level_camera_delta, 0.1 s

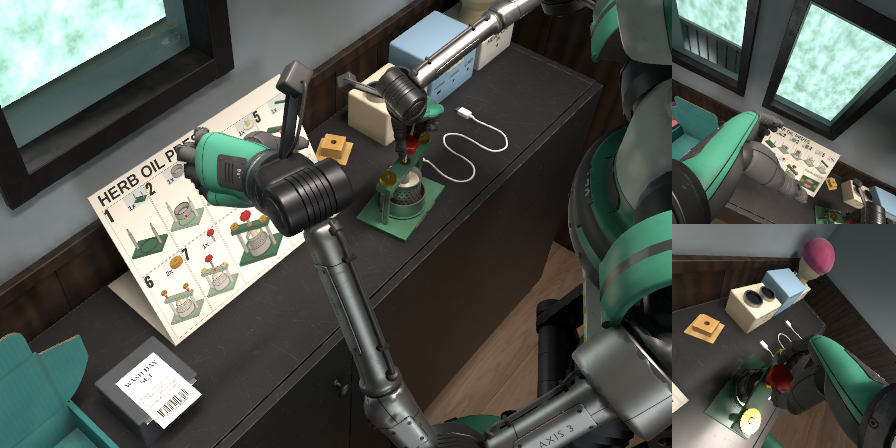R 131 975 1066, -1 100 1, 42 0 91, 39, tips 12 19 124, 24 73 125, 6 73 125, -10 42 56, -22 42 51. L -98 605 662, 15 55 82, 99 -6 -14, 96, tips 15 12 123, 21 -106 124, 4 -106 125, -13 -107 122, -28 -104 102. Base. Camera 1150, 0 75 66, 100 0 0

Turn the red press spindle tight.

R500500500499474499503t501498500i499503500m500501500r500500500l501499500 L500500500 B500500500
